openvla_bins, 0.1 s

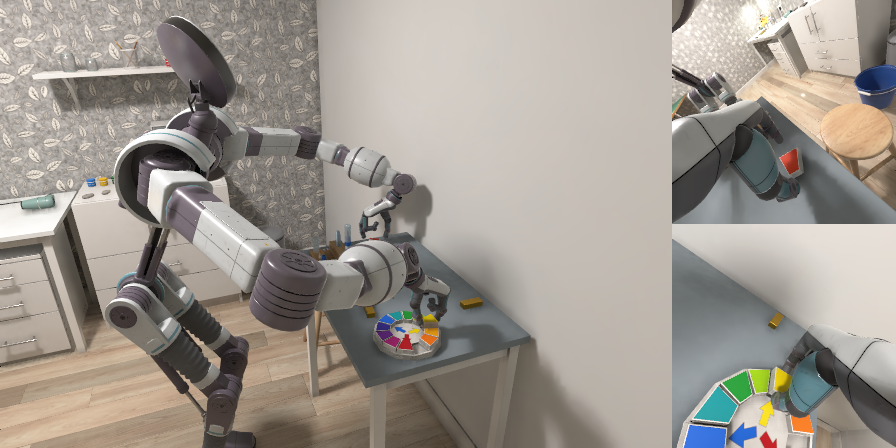R 272 274 1287, 3 92 40, 94 -16 29, 22, tips 23 29 153, 23 85 155, 9 56 78. L 160 42 1834, 3 92 40, 100 -3 1, 46, tips 21 -12 153, 21 -103 155, 9 -54 93. Base. Camera 828, -3 -92 -40

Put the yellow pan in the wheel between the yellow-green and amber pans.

128 130 129 128 128 128 14 128 128 128 128 128 128 128 128 128 128 128 128 128 128 128 99 128 128 128 128 128 128 128 128 128 128 128 128
